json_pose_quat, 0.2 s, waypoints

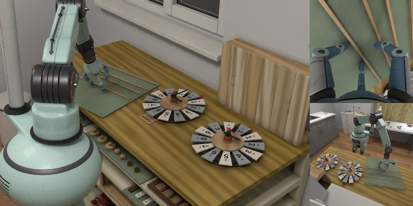R 432 511 33, 34 8 -94, 65 -74 17, 69, tips 0 -43 145, 37 21 145, -37 21 145. Base. Camera -432 -1060 974, 52 68 -51, 79 -61 0
{"arm": {"position": [0.432, 0.511, 0.033], "rotation": [0.027, 0.917, 0.359, 0.173], "gripper": 0.069, "thumb": [0.000, -0.043, 0.145], "index": [0.037, 0.021, 0.145], "middle": [-0.037, 0.021, 0.145]}, "base": [0.000, 0.000, 0.000]}

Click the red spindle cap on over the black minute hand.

{"arm": {"position": [0.438, 0.512, 0.031], "rotation": [0.026, 0.917, 0.359, 0.173], "gripper": 0.070, "thumb": [0.000, -0.043, 0.146], "middle": [-0.037, 0.022, 0.146]}}
